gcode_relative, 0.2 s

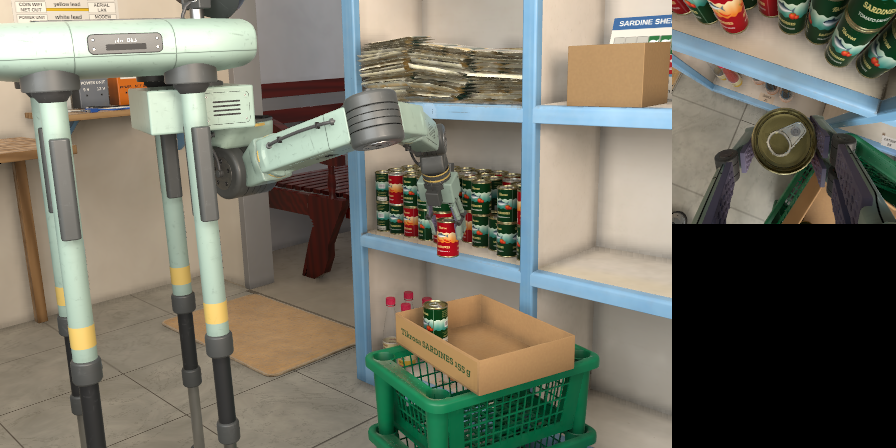R 715 -15 569, 35 25 -90, 59 -81 0, 52. Base. Camera -229 -1435 984, 41 88 -23, 90 -43 -5

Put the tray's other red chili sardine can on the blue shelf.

G91 G1 X16.5 Y48.6 Z-1.5 A-0.1 B-0.5 C-3.7 S42.9
